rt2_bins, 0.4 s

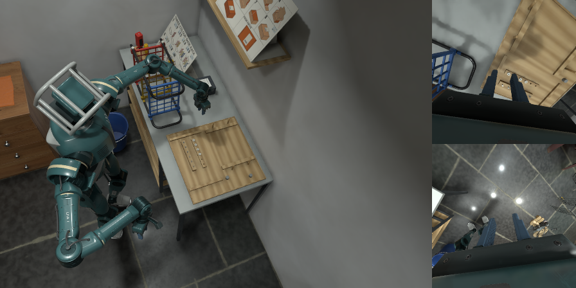R 368 -345 366, 3 -27 -96, -16 -95 26, 36. L 524 466 235, 7 1 -100, 70 -71 4, 29. Base. Camera 537 -702 1854, 6 51 -86, 98 13 14

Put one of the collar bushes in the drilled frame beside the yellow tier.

0 128 128 128 128 128 128 171 144 73 80 133 130 127 188 128 128 128
